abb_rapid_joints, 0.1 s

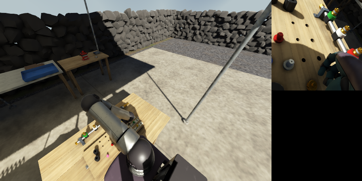R joints -5 75 -38 118 116 73 -167, 384 -73 14, 0 0 -100, 68 73 0, 19, tips 17 23 106, 17 71 107, 7 43 74, -10 40 66, -21 39 60. Torso joints 846. Base. Camera 0 93 886, 51 -53 -68, -72 -69 0
MoveAbsJ [-5.2,75.3,-38.0,118.3,116.0,73.3,-166.9], vmax, fine, tool0;
g_MoveTo 19.2;
Set_thumb [17.0,23.1,106.2];
Set_index [17.2,71.1,107.3];
Set_middle [6.6,43.3,74.1];
Set_ring [-9.6,39.9,65.7];
Set_little [-21.4,38.9,59.8];
Set_torso [846.2];
Set_base [0.0,0.0,0.0];

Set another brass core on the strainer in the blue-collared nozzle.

MoveAbsJ [-4.9,76.3,-37.5,117.6,116.6,73.2,-167.3], vmax, fine, tool0;
g_MoveTo 15.1;
Set_thumb [17.0,28.0,106.2];
Set_index [17.2,66.1,107.3];
Set_middle [6.6,43.3,74.2];
Set_ring [-9.6,39.9,65.8];
Set_little [-21.2,38.9,59.8];
Set_base [-0.2,0.2,0.0];
